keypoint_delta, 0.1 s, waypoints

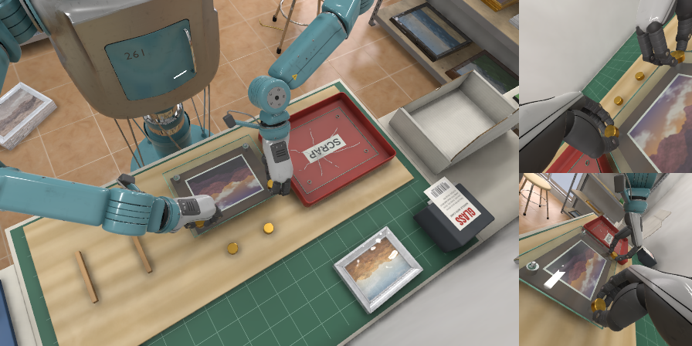R -88 702 228, -2 100 -1, 93 2 37, 16, tips 14 30 124, 24 62 125, 6 60 125. L 76 703 327, 0 100 1, -38 -1 93, 16, tips 16 -31 124, 24 -63 125, 6 -61 125. Base. Camera 768, 6 89 45, 100 -6 0

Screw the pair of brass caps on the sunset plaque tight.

R500499500514501517489500486t503516495i498491497m500495498 L498500500517499487484499511t500486496i498509497m500507497 B500500500
